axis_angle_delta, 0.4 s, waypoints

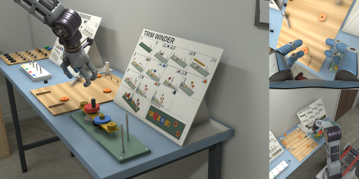R 176 -492 924, 38 -27 -88, -88 -39 -26, 60, tips 18 -38 139, 18 38 139, -18 38 139, -18 -38 139. Base. Camera -1006 -36 1335, 81 -47 -35, -51 -86 -4

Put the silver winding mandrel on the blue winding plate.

position: 5.5 -1.8 -0.7; rotation: 0.27 -0.47 -0.84 36.0; gripper: 5.9; index: 0.0 0.0 0.0; middle: 0.0 0.0 0.1; ring: 0.0 0.0 0.0
base: -0.1 0.0 0.0
